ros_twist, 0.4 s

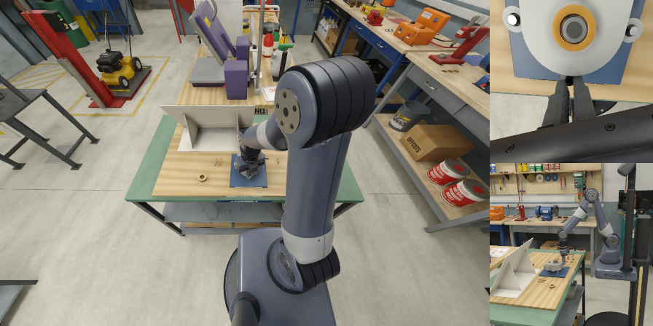R 396 134 97, -1 0 -100, 37 -93 0, 9. Base. Head 0 54. Camera 14 154 714, 58 0 -81, 0 -100 0

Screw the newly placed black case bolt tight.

twist: {linear: {x: 0.001, y: 0.017, z: 0.000}, angular: {x: -0.01, y: -0.02, z: -2.08}}
gripper: {position: 0.000}
cmd_vel: {linear: {x: 0.000, y: 0.000}, angular: {z: 0.000}}
head: {pan: 0.00, tilt: 0.00}
